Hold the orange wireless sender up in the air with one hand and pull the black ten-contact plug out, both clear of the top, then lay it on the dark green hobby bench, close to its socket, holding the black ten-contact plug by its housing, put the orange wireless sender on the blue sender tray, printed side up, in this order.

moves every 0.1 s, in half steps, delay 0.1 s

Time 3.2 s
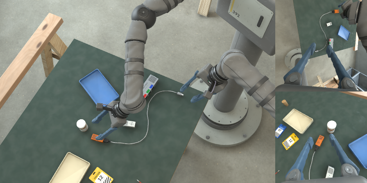C565 R433832353434573482474501597062e488762447 L529793376449586499433461564042e623747319

R491522489e530512470 L488524500471536498500
L490522501471538498500
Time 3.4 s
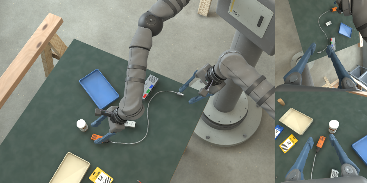C565 R432835351434573485477500597062e495764440 L528795376449586497441467574042e621746320

L490522499471538498500
L490522499471536498500
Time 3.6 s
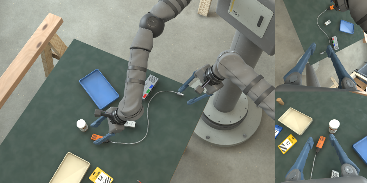C565 R431836351434573485477500597062e496764439 L527797376449586495449475582042e620745320

L490522499473532497500
L490518499478528499500
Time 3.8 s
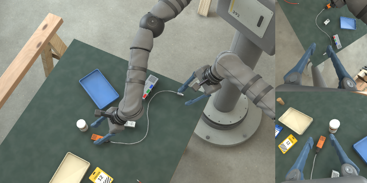C565 R432836351434573484477500597062e496764438 L526799376449586494459482589042e618743321

L494512501484520500500
hold
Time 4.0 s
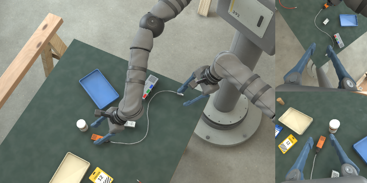C565 R432836351434573484477500597062e496764439 L525801376449586492466488593042e617742321

hold
hold
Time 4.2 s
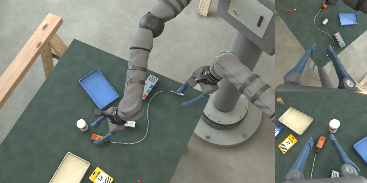C565 R432836351434573484477500597062e496764439 L525801376448585491469491595042e616742321

L500500500
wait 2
R496514499
R492528497e520514483
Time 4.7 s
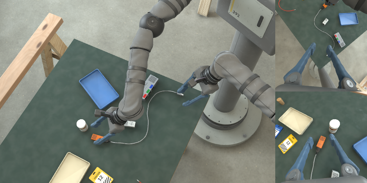C565 R431836351434573484477500597062e496764439 L525801376448585491469491595042e616742321

R487540496500502500500
R483542496
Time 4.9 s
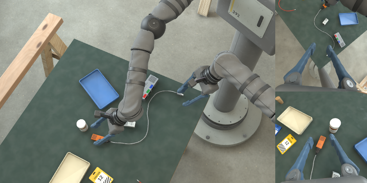C565 R431839351434573484477500597062e497766438 L525801376448585491469491595042e616742321

R485538496
R488530498
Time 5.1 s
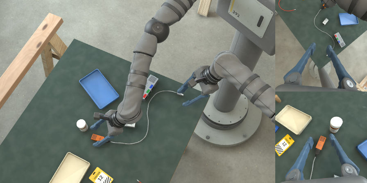C565 R429842351434573485478500597062e501768435 L525801376448585491469491595042e616742321

R494518499
hold
